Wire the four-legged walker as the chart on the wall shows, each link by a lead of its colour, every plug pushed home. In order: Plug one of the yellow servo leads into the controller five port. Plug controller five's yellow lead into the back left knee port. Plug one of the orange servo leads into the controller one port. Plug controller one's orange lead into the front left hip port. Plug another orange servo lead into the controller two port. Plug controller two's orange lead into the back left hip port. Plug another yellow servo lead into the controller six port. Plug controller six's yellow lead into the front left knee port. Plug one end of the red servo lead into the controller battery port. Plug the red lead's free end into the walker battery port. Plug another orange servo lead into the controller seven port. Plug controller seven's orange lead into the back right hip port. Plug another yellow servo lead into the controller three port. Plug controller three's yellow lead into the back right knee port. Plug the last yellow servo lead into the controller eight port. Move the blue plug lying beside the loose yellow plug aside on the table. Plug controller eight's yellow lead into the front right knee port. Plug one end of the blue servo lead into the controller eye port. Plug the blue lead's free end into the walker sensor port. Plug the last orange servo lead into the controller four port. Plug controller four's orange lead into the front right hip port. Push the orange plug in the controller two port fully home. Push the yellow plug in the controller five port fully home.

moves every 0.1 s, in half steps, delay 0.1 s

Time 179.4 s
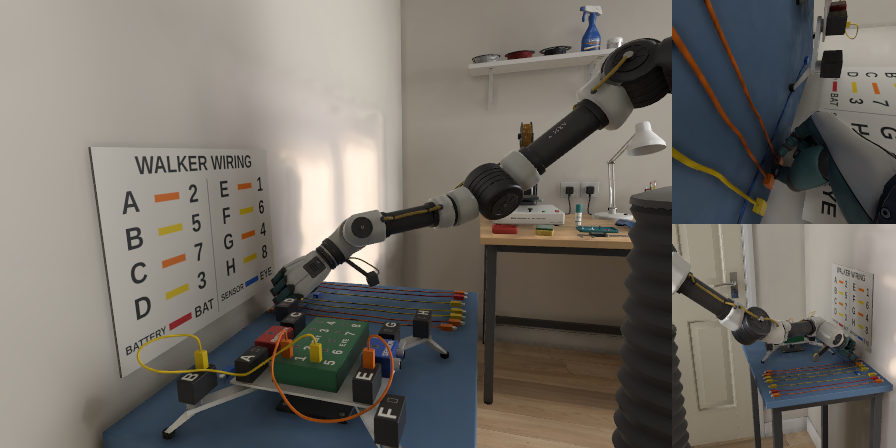C510 R466581455433568529461500408002t515534625i516560626m506543574r490540566l479539560e583524462

Rt501507497i501494497m500500499r500500499l500500499
Rt502513495i502488495m500500497r500500497l500500497
Rt502516494i503484494l501500497
Rt502514495m500500497r500500497
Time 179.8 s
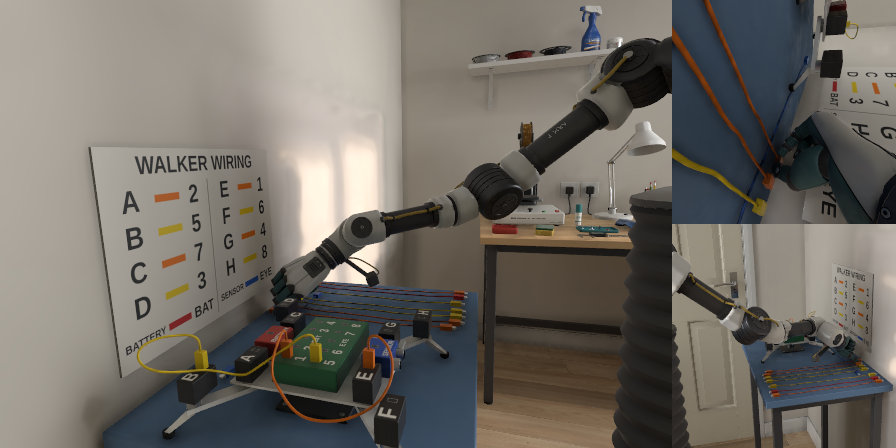C510 R466582455433568529461500408000t515536624i516559625m506544572r490540564l479539558e583523462

Rm500500497r500500497l501501497
Rm500500497r500500497
Rm500500497r500500497l500500498
Rm500500497r500500497l500500498
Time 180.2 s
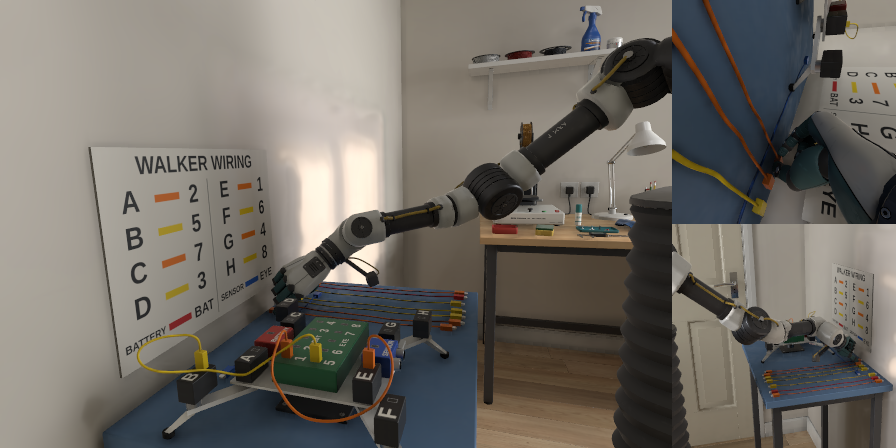C510 R466581455433568529461500408000t515537624i516559625m507544568r490540561l480540555e583523462

R506498500
R506486500499502498500m500500497r500501497l500501498
R506470500
R506448498495504497500t501511497i502486495m500501498l500501499
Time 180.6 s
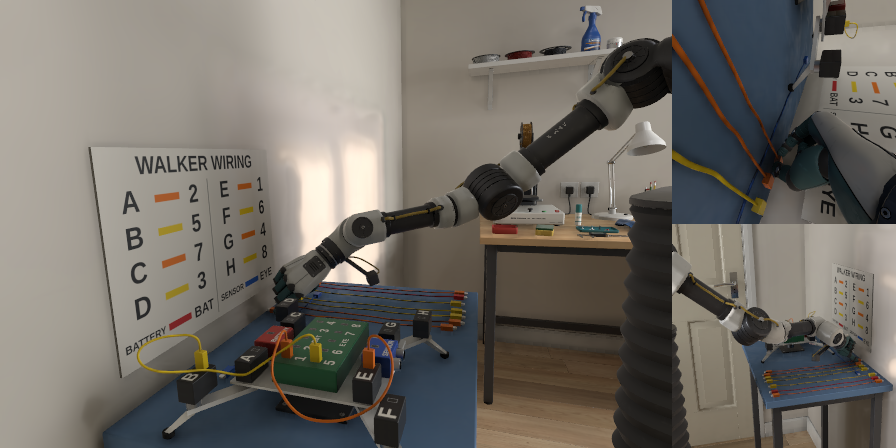C510 R466581455434569529460500408000t515537624i516559625m507544565r490541558l479540552e583524463

R505432496491508497500t501506498i501491497m500501498r499501499l500501499
R504422494488512496500t501505499i501493498m500501499
R504418492485512494500r499502500l500501500
R503408491483514493500m500500501r500501500
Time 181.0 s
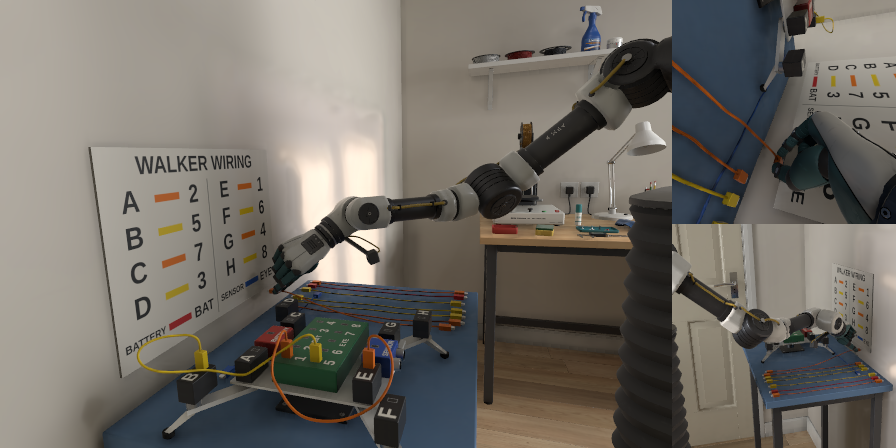C510 R467566454438573528454494411002t515535624i516559625m507545563r490542557l478541551e586523470

R504402488482516491500l500500501
R506396485480518490500
R505390484475520489500
R506386479473522488500
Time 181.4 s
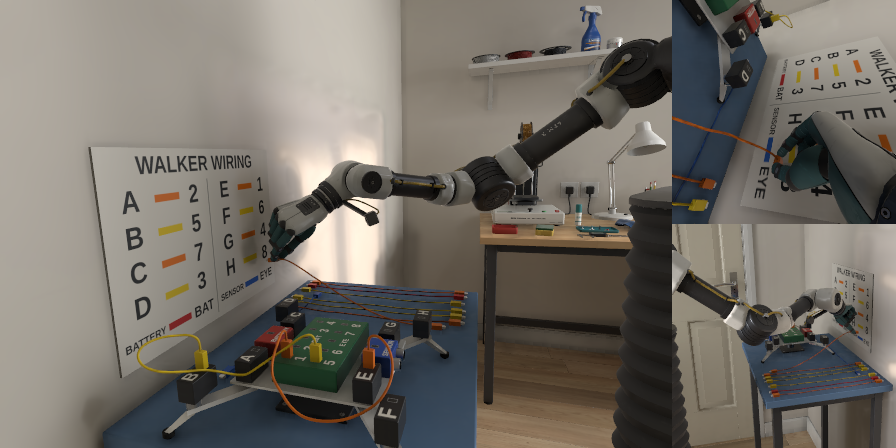C510 R467549452445580525444487418002t515535625i516559625m507545564r490543557l478542552e585520474

R505386477473522488500
R506390473473524488500
R506396468471524488500
R508408460471524488500
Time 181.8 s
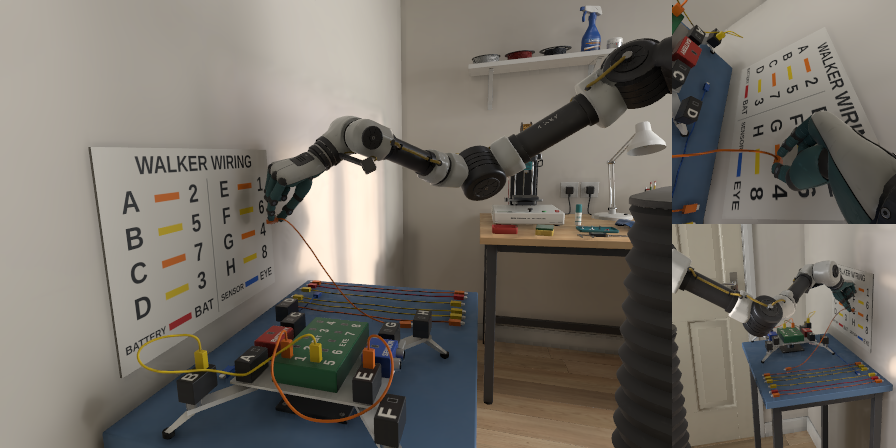C510 R468525446457589515429477434002t515535625i516559625m507545564r490543557l478541552e579513473

R509416451471522488500
R512440435473524488500
R513462424473524490500
R516492419473524490500t501508498
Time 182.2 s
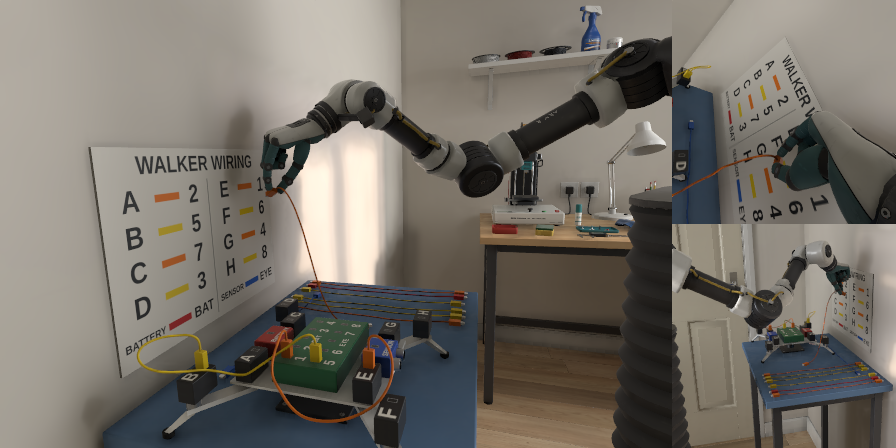C510 R470514435465594505418472449002t515535625i516559625m507545564r490543557l478541552e575511466

R516508419473524490500t501507498
R519520422473526490500
R519522424473526490500
R522522425473526490500
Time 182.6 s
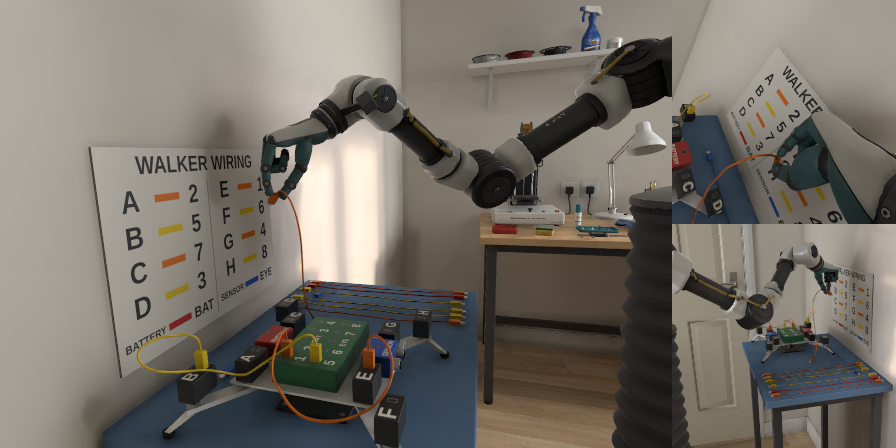C510 R473516419471596492409470470002t515535624i516559625m507545564r490543557l478541552e575516452

R523518423473526490500
R525514422473526490500
R527512422475526489500
R529510421475526489500
